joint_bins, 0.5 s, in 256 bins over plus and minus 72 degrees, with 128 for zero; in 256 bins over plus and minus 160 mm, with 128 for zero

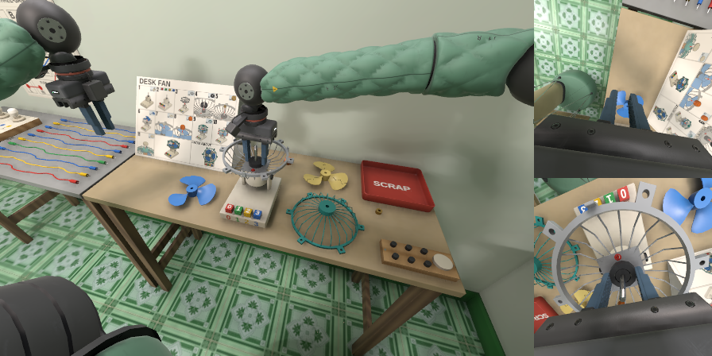R joints 106 4 -100 99 -76 79 -87, 617 254 135, 0 -1 -100, 0 100 -1, 42. L joints 133 99 -107 125 100 -115 -56, 459 602 247, 0 0 -100, 100 9 0, 20. Torso joints 522. Camera 138 37 510, 71 27 -65, 36 -93 0

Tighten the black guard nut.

132 127 124 128 132 124 177 74 128 128 128 128 128 128 128 46 127
